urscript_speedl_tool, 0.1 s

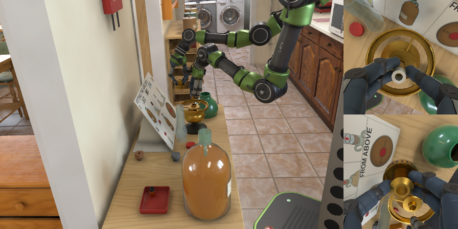R 2 545 1550, 0 100 -1, 95 0 32, 23, tips 0 -21 145, 12 20 146, -12 20 146. L 64 576 1431, -24 97 -8, -30 1 96, 9, tips 0 14 145, 12 -9 146, -12 -14 147. Base. Camera 777, -3 43 90, 100 7 0

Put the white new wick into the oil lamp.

speedl(in_tool([0.000, 0.000, 0.000, 0.00, 0.00, 0.00]), a=5) # right
rq_move(239) # right
set_thumb([0.000, 0.000, 0.000]) # right
set_index([0.000, 0.000, 0.000]) # right
set_middle([0.000, 0.000, 0.000]) # right
speedl(in_tool([-0.005, -0.003, 0.018, 0.00, 0.00, 0.00]), a=5) # left
rq_move(255) # left
set_thumb([0.000, 0.000, 0.000]) # left
set_index([0.000, 0.000, 0.000]) # left
set_middle([0.000, 0.000, 0.000]) # left
set_base([0.000, 0.000, 0.00])
